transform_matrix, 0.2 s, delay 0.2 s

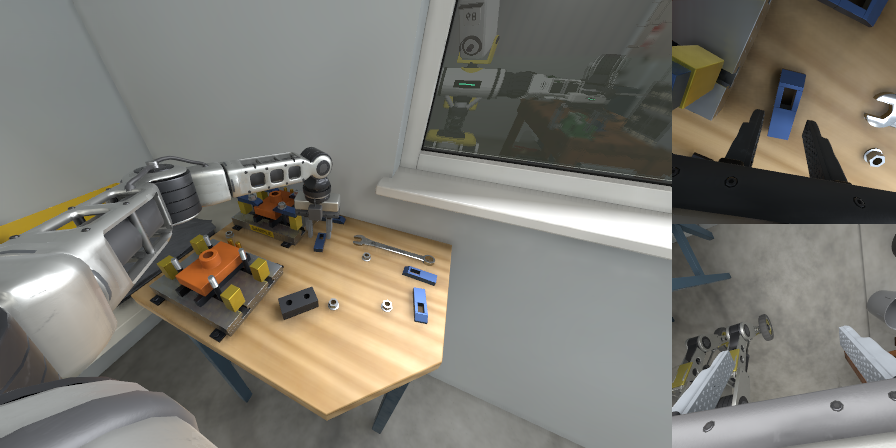R 269 -419 205, 0 0 -100, -7 -100 0, 110. L 539 289 44, 0 0 -100, 32 -95 0, 41. Base. Camera 118 37 457, 71 34 -61, 43 -90 0
right matrix: 0.997 -0.075 0.003 0.269 -0.075 -0.997 0.002 -0.419 0.003 -0.003 -1.000 0.205; gripper: 0.110
left matrix: 0.949 0.316 -0.004 0.539 0.316 -0.949 -0.003 0.289 -0.005 0.002 -1.000 0.044; gripper: 0.041
base: 0.000 0.000 0.000

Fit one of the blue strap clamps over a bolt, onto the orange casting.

right matrix: 0.997 -0.075 0.003 0.269 -0.075 -0.997 0.002 -0.419 0.003 -0.003 -1.000 0.206
left matrix: 0.949 0.315 -0.003 0.539 0.315 -0.949 0.000 0.289 -0.003 -0.001 -1.000 0.036
